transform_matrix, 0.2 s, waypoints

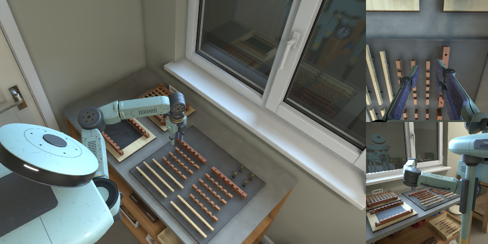R 681 196 97, -1 0 -100, 99 14 -1, 32. Base. Camera 141 -542 1250, 41 52 -75, 81 -58 4
matrix: -0.144 0.989 -0.009 0.681 0.990 0.144 0.000 0.196 0.002 -0.009 -1.000 0.097; gripper: 0.032
base: 0.000 0.000 0.000

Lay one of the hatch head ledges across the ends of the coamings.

matrix: -0.143 0.990 -0.002 0.717 0.990 0.143 -0.001 0.161 0.000 -0.002 -1.000 0.092
